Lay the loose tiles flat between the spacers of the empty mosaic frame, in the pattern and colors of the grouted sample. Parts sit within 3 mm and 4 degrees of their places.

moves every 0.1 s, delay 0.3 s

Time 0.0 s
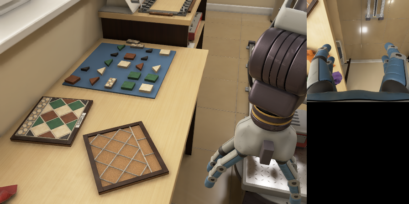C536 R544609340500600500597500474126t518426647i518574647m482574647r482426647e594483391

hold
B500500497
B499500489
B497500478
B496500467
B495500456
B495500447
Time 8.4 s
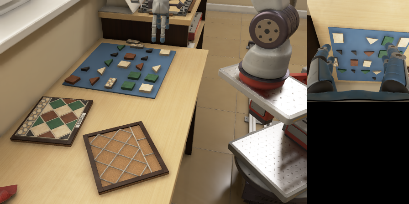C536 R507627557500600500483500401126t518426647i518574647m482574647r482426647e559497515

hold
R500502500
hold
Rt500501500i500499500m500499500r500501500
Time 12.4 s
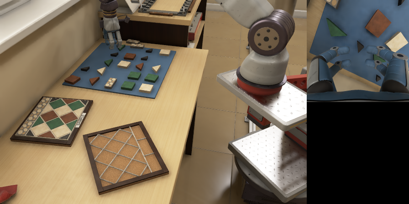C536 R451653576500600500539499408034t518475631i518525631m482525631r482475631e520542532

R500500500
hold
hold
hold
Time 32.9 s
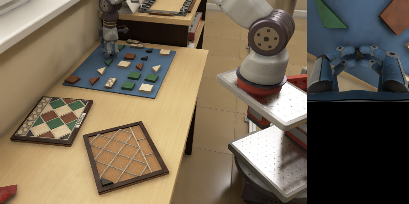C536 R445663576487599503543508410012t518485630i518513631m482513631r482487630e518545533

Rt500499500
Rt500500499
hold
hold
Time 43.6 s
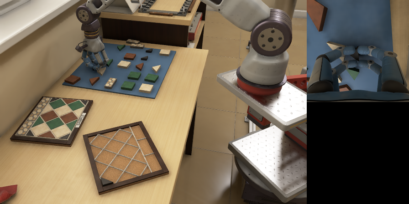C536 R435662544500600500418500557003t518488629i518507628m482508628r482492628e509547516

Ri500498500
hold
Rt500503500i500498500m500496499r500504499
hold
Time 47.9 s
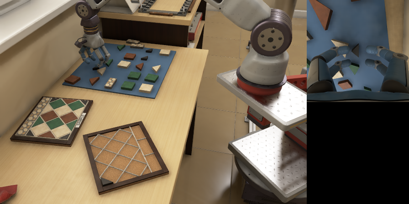C536 R435657544500600500418500557034t518475631i518525631m482525631r482475631e510544515

R500508500i500495500m500495500r500505500
R500507500t500502500i500495500m500495500r500505500
R500505500i500495500m500495500r500505500
Rt500503500
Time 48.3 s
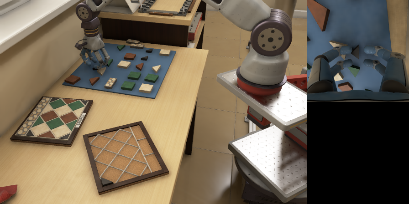C536 R435660544500600500419500558024t518480631i518520631m482521631r482480631e509545516

Rt500501500i500499500m500499500r500501500
Rt500501499i500496498m500496498r500504498
Rt500503498i500493497m500493497r500507497
Rt500502499i500495498m500494498r500505498
Rt500503499i500495498m500495498r500505498
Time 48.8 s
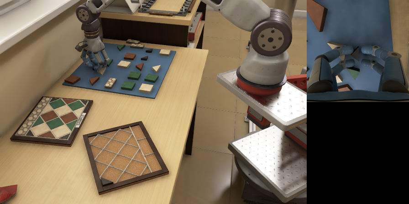C536 R435662544500600500419500558016t518483631i518515631m482516631r482485631e509547516

Rt500500501i500501502m500501502r500498502
Rt500503501i500499502m500499502r500501502
Rt500504501i500498502m500498502r500502502
Rt500505501i500496501m500496501r500504501
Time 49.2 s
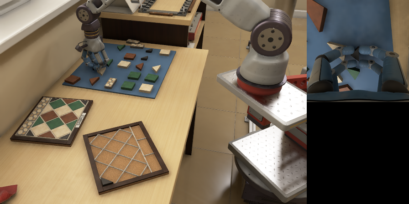C536 R435662544500600500419500558007t518486629i518509628m482509628r482491628e509547516

Rt500505500i500496500m500495500r500504500
Rt500501499i500499499m500499499r500501499
Rt500502498i500496497m500496497r500504497
Rt500503497i500494496m500494496r500505496
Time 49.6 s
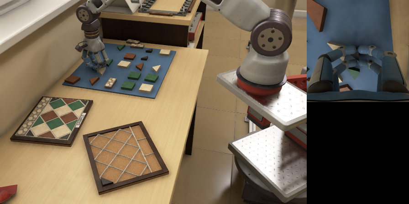C536 R435662544500600500419500558003t518489631i518508631m482508631r482492631e509547516

hold
hold
R500498500
R500495499r500506497
R500490499m500494496
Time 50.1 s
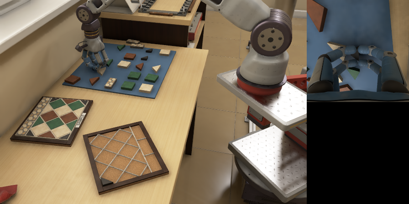C536 R435662544500600500419500558002t519490630i518508631m482508631r482492630e509547516

R501486497500499500500t500504498
R504482490500495500500
R508480480500490500500
R513484468500484500500
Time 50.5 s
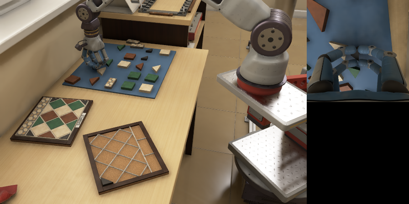C536 R435660544500600500419500558002t519489630i518508631m482508631r482492630e509545516

R516489458500480500500
R519495452500478499500
R520498451500478499500
R519500451500478500500
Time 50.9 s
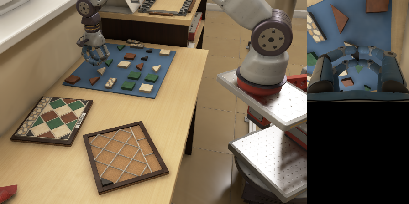C536 R438652535499600500411499546002t519490631i518508631m482508631r482492631e513537510

R519500452499478500500
R519500452499478499500
R520500452500478499500
R520500451500478500500
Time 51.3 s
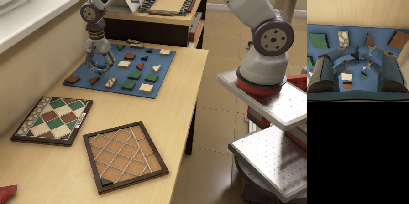C536 R447651514500600501401499515002t519490631i518508631m482508631r482492631e518527499

R519500452499479500500
R519500452499479500500
R519500452499478500500
R519500451500478499500
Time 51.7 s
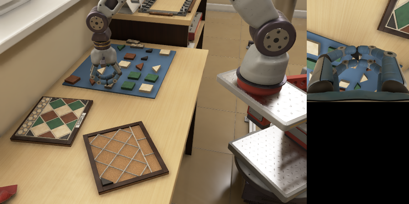C536 R455651493500600501402500481002t519490631i518508631m482508631r482492631e522521488

R519500451500478499500
R520500451499478500500
R520500452499478500500
R518502453500478500500
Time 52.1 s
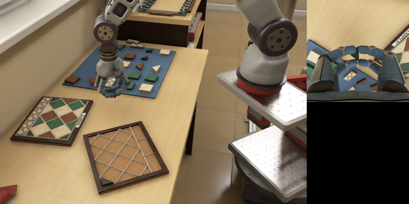C536 R463651472500600500413500451002t519490631i518508631m482508631r482492631e526518477

R518505455500479499500
R515509463499479499500
R510512473499481500500
R505512485499486500500
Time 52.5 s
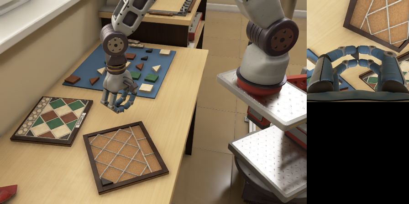C536 R471651451500600501434500425002t519490631i518508631m482508631r482492631e530516465

R503509494500492500500
R501505499500497500500
hold
hold
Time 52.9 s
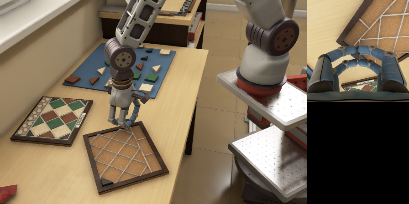C536 R476656438500600500457500410002t519490631i518508631m482508631r482492631e530518458

hold
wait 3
R500503500500501500500
R501507499500502500500
R501508499
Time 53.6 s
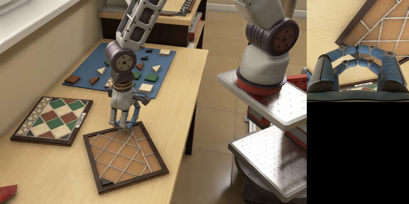C536 R476657438500600500459500409002t519490631i518508631m482508631r482492631e529518458

R500508500
R500507500
R500505500
hold
